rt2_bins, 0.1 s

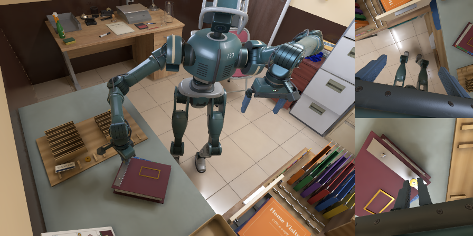R 506 -421 91, 0 0 -100, -73 -68 0, 16. L 492 86 420, 0 0 -100, 0 -100 0, 110. Base. Camera 986 -265 889, -68 8 -73, 4 100 8

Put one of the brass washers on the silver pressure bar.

0 128 128 127 128 128 128 226 128 128 128 128 128 128 0 128 128 128
